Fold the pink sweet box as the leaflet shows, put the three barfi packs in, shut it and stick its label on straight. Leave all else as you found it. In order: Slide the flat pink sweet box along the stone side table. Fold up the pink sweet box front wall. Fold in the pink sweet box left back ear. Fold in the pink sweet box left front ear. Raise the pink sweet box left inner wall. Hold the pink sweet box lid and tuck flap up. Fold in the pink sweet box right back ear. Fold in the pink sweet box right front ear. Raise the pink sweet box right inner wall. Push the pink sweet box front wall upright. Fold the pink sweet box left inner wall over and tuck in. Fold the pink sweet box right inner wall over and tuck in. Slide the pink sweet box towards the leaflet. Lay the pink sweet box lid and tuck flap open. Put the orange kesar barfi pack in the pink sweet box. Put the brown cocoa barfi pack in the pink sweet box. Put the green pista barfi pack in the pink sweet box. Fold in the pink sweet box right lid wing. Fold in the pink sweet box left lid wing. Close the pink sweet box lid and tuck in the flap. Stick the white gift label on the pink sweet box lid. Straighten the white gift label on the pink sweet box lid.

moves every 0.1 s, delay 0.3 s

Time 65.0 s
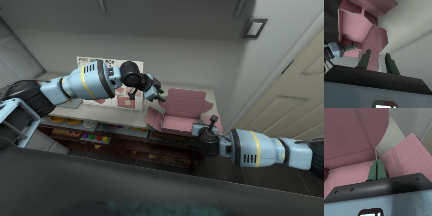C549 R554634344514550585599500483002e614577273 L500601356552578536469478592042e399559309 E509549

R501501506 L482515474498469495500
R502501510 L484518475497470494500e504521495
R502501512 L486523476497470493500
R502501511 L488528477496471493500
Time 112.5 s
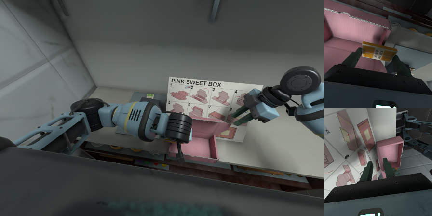C549 R575597319466594506484500401030e631572254 L521621313505593537401500513088e447578312 E509549

hold
L499499501500500499500
hold
R501500500 L500500500
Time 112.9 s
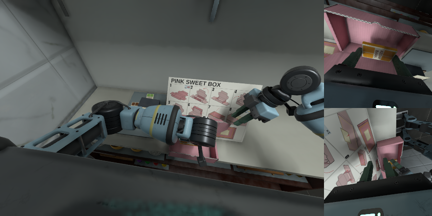C549 R575597319466594505484500401030e631572254 L532623311505593537401499515088e455578311 E509549

hold
hold
L501515501
L502530502
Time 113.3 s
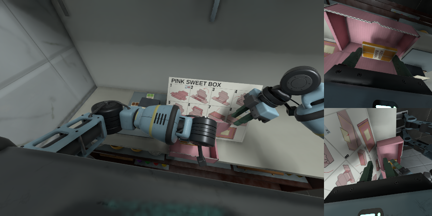C549 R575597319466594506484500401030e631572254 L532623312506593537401500515088e455578311 E509549

L501535501
L501533501
L501528501e499509495
L501521500e500505497
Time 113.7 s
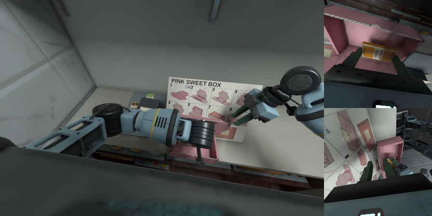C549 R575597319466594506484500401030e631572254 L533631312505593537401500515088e455583308 E509549

L500511500
hold
hold
L500502500500500500522
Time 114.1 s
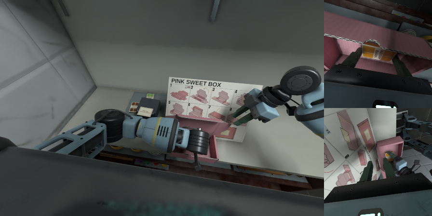C549 R575597319466594506484500401030e631572254 L533642312506593537401500515088e455586307 E509549

hold
hold
hold
L499487500
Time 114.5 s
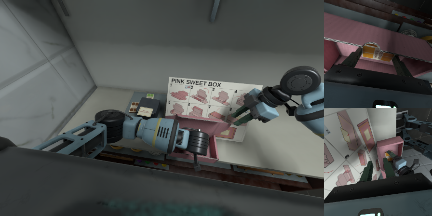C549 R575597319466594505484500401030e631572254 L533642312506593537401500515101e455586307 E509549

L498463499
L492452500499503500500
L481459501498508501500e480479514
L467471502497514502500e463481514
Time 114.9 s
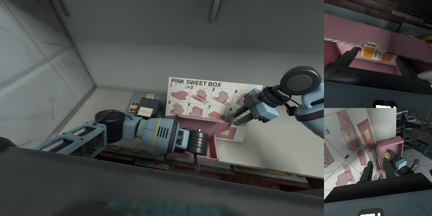C549 R575597319466594505484500401030e631572254 L533638312506593537401500515110e454583308 E509549

L454483503496518502500e446485511
L446491503496521502500e435486506
L443493503496523502500
L445492506496523503500
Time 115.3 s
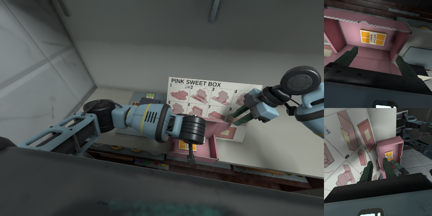C549 R575597319466594506484500401030e631572254 L522622313510594533405499531110e439576314 E509549

L448494511496522503500
L452495517497521502500
L455495524498520501500
L460497531498520501500
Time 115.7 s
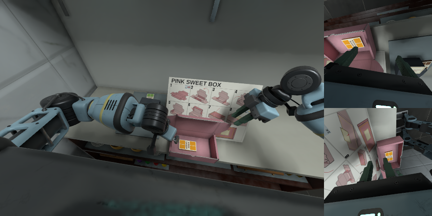C549 R575597319466594506484500401030e631572254 L498618315516596523421499561110e409568311 E509549

L463498538499520501500e470483486
L467498543500519501500
L468499547500519500500
L469499549500519500500
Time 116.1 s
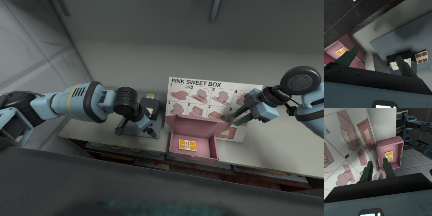C549 R575597319466594506484500401030e631572254 L479617327520597514443500582110e391561304 E509549

L469500549501519500500
L470500548501519500500
L470499547501519500500
L469499548501519501500
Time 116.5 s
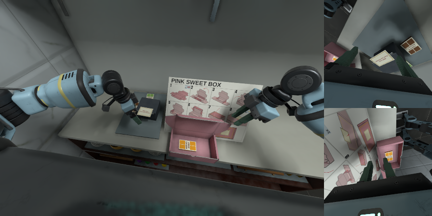C549 R575597319466594506484500401030e631572254 L464616348523597507469501595110e388558302 E509549

L470500546501518501500
L476500537501514500500e521495513
L488500518501507500500
L498499504501502501500
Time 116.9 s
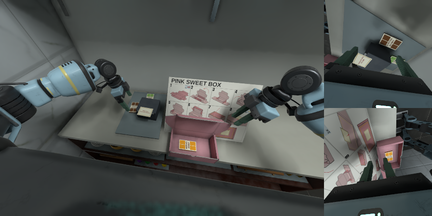C549 R575597319466594506484500401030e631572254 L451616368524597500497501600110e394558307 E509549

L500501499
hold
hold
L506516500
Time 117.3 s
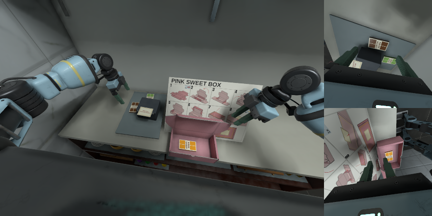C549 R575597319466594505484500401030e631572254 L446616376524597498507500600110e398557309 E509549

L513532500
L516538500
L514535501
L512532500
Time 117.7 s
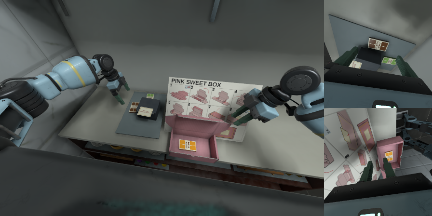C549 R575597319466594506484500401030e631572254 L448621376524597498507500600110e400560310 E509549

L510528500
L507522500
L505518500
L502510500
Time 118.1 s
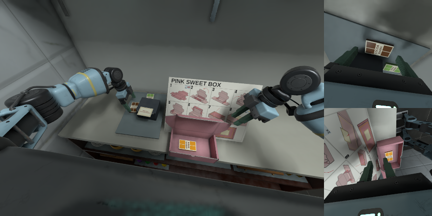C549 R575597319466594506484500401030e631572254 L454636376524597498507500600110e406567310 E509549

hold
hold
L500501500500500500497
hold
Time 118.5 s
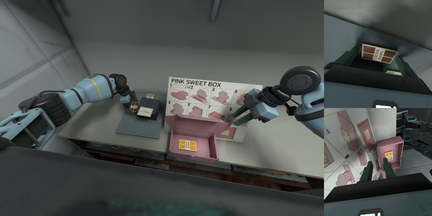C549 R575597319466594506484500401030e631572254 L456642376524597498507500600110e408570310 E509549

L500501501500500500497
hold
L500500500501499500497
hold
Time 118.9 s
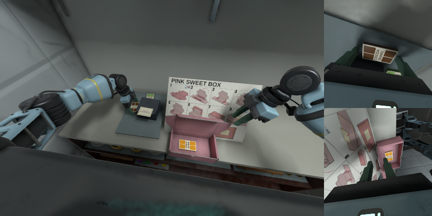C549 R575597319466594506484500401030e631572254 L456642376524597498507500600104e409570311 E509549

L500501501500500500497
hold
L500501501500500500497
hold
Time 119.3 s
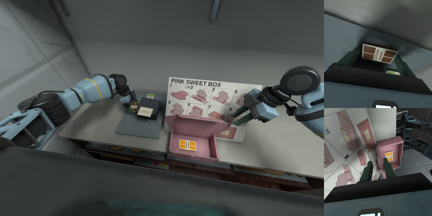C549 R575597319466594506484500401030e631572254 L456642376524597498506500600098e408570311 E509549

L500500500500500500497
hold
L500500500501500500497
hold
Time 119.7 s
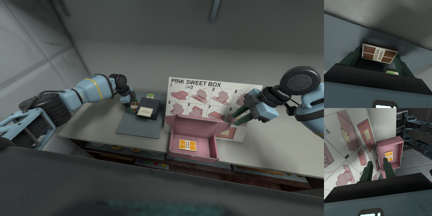C549 R575597319466594506484500401030e631572254 L456642376524597498506500600092e408570311 E509549

L500501500500500500497
hold
L500501500500500500497
hold
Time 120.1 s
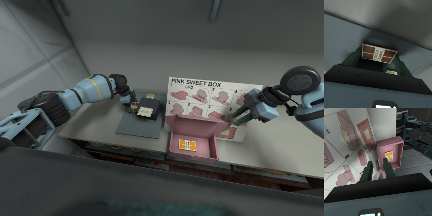C549 R575597319466594506484500401030e631572254 L456642376524597499506500600088e408570310 E509549

L498490500500500500497e496492501
L493472501e488484501
L489454501e483478500
L486447499e482476498
L493450493500497499497e480478495
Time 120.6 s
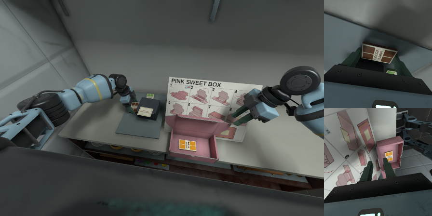C549 R575597319466594506484500401030e631572254 L455639376524597499506500600088e405566310 E509549

L504465479499492500500
L516482465499487500500
L526493454499483500500
L531501447499480500500
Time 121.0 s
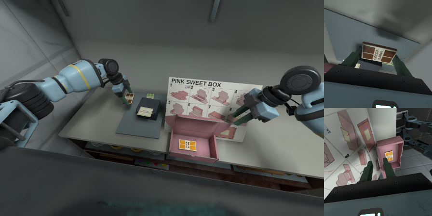C549 R575597319466594506484500401030e631573254 L451618374524597500502499600088e396558308 E509549

L532503446499480500500
L533503446499480500500e495502496
L533503446499479500500e502503501
L534503447499479500500e510507506
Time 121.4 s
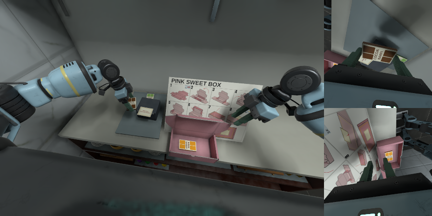C549 R575597319466594506484500401030e631572254 L462615353523597506476499597088e389558303 E509549

L536504450499479500500e520511511
L539504457500478500500e531513516
L543505463500477499500e543516520
L548506472499477499500e554518521
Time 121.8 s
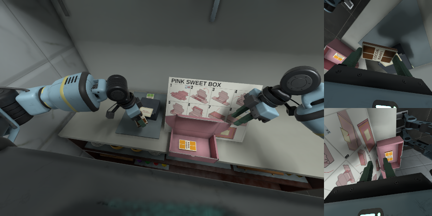C549 R575597319466594505484500401030e631572254 L477616330520597513447499585088e393561305 E509549

L553507481499476500500e564518518
L558507487499475500500e572517512
L559509491500476500500e572516505
L561510493500475500500e573514499
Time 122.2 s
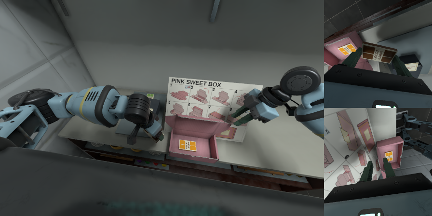C549 R575597319466594505484500401030e631572253 L497618315515597519421500562088e417568314 E509549

L561508493500475499500e572511492
L548506494500481499500e555507490
L522503497500491500500
hold
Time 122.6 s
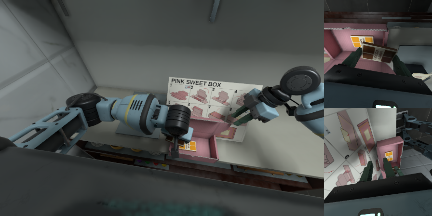C549 R575597319466594505484500401030e631572254 L524622311506597523404500528088e449574313 E509549

L498500501500500499500
hold
hold
hold
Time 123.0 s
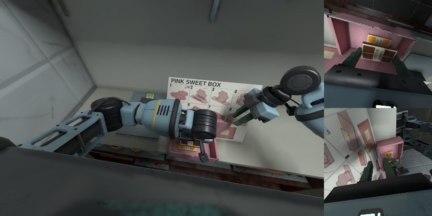C549 R575597319466594506484500401030e631572254 L533624310503597524401499515088e456575312 E509549

hold
hold
hold
L501519504
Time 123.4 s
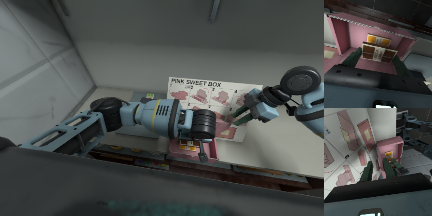C549 R575597319466594506484500401030e631572254 L532624310504597524401500515088e455575312 E509549

L501538508
L500539507
L500529504
L500516501
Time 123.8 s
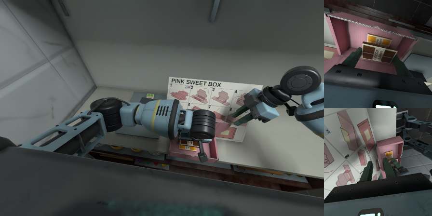C549 R575597319466594506484500401030e631572254 L533630311504597524401500515088e455579310 E509549

hold
hold
hold
L500500500500500500518
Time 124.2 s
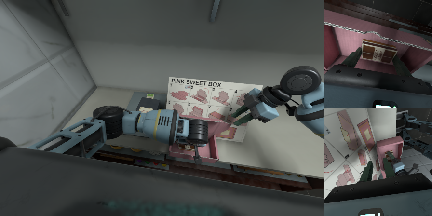C549 R575597319466594506484500401030e631572254 L533640312504597524401500516088e455582308 E509549

hold
hold
hold
L499487499
L497463495e498483509
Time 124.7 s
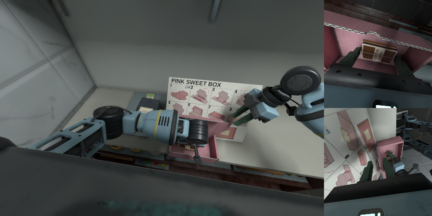C549 R575597319466594506484500401030e631572254 L533640312504597524401500516106e455582308 E509549

L485454495501500500500e488479513
L468465499503500500500e472485512
L452479505504499500500e456491509
L443487508505498499500e445493505
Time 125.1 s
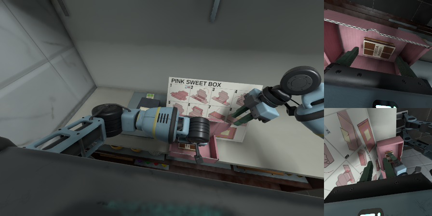C549 R575597319466594506484500401030e631572254 L531629311504597524401500516106e452577312 E509549

L440490511505498499500e440492501
L442492514504498500500e441491496
L448493520504498500500e445489493
L456494527503499500500
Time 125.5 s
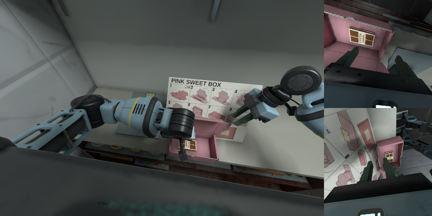C549 R575597319466594506484500401030e631572254 L513621313505595530401500514106e436574314 E509549

L465495536502499500500
L473494546502498500500
L481495553
L486496559500498500500e494488501
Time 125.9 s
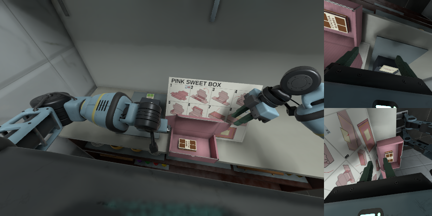C549 R575597319466594505484500401030e631572254 L489617324505593536401500512106e408568311 E509549

L489497561500498500500e502489504
L490497561e507492505
L490496562501499500500e512493507
L490496563501498500500e517494509
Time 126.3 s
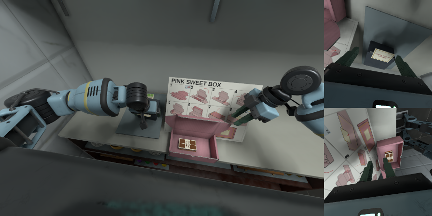C549 R575597319466594506484500401030e631572254 L480615348504593537400500509106e404563311 E509549

L493497548e517496507
L497498523e509498503
hold
hold
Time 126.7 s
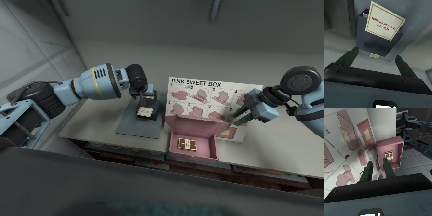C549 R575597319466594505484500401030e631572253 L476614375502593537400500507106e410561314 E509549

hold
hold
R500500500
R500500497 B502500500
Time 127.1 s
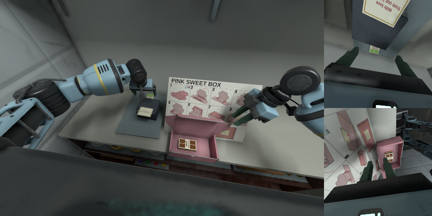C549 R575597319466594505484500401030e631572254 L475614378503593537400500507106e411561314 E509549

R499500494 B505500500
R498500492 B509500500
R498501491 B511500500
R499501490 B512500500
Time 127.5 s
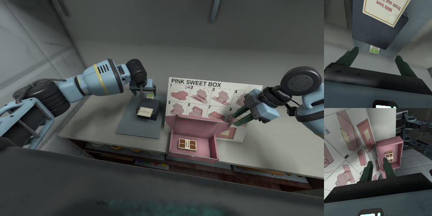C548 R575597318466594506484500401030e631572253 L476614378503593538400500507106e411561314 E509549

R499500490 B511500500
R499499491 B509500500
R499500494 B505500500
hold
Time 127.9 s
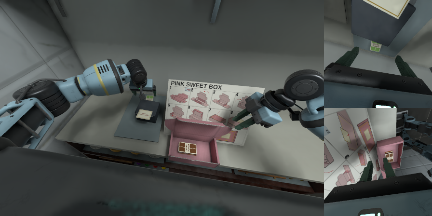C549 R574597313466594506484500401030e633572250 L476614378503593537400500507106e411561314 E509549

hold
hold
R500500500
hold
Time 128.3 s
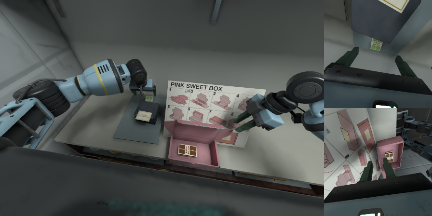C549 R574597312466594506484500401030e633572249 L476614378503593537400500507106e411561314 E509549

hold
hold
hold
hold
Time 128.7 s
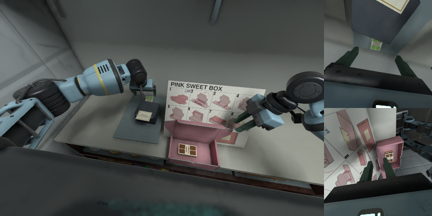C549 R574597312466594506484500401030e633572249 L476614378503593538400500507106e411561314 E509549

L500500501
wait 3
L502517514500500500466
L505534526
L504541526
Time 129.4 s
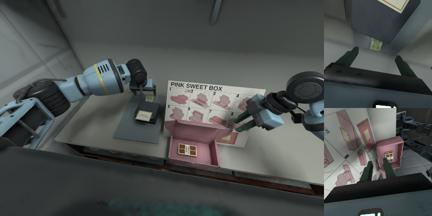C549 R574597312466594506484500401030e633572249 L476614378503593537400500507106e411561314 E509549

L503538521
L501534516
L501529512
L501524510
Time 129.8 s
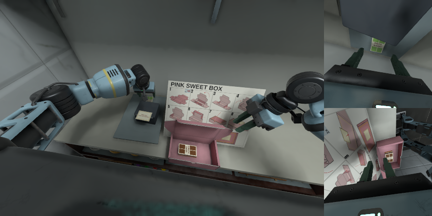C549 R574597312466594505484500401030e633572248 L477628387502593537400500507072e421568315 E509549

L500519508
L500510505
hold
hold
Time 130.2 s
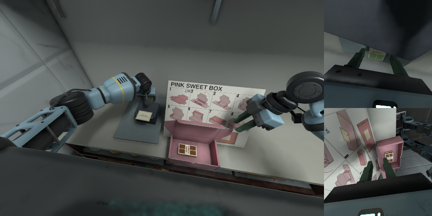C549 R574597312466594506484500401030e633572249 L478640392502593537400500507072e428572314 E509549

hold
L500500500500500500497
hold
L500500500500500500497
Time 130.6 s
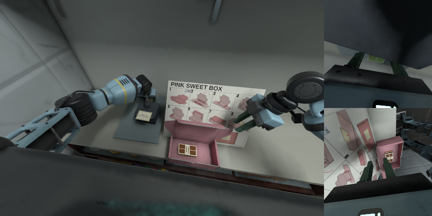C549 R574597312466594506484500401030e633572249 L478642393502593537400500507072e429573314 E509549

hold
L500500500500500500497
hold
L500500500500500500497
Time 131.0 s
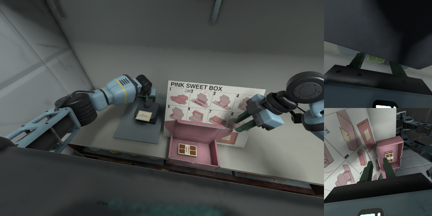C549 R574597312466594506484500401030e633572249 L478642393502593537400500507065e429573314 E509549

hold
L500500500500500500497
hold
L500500500500500500497
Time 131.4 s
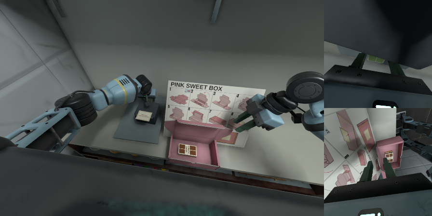C549 R574597312466594506484500401030e633572249 L478642393502593537400500507059e429573314 E509549

hold
L500500500500500500497
hold
L500500500500500500497
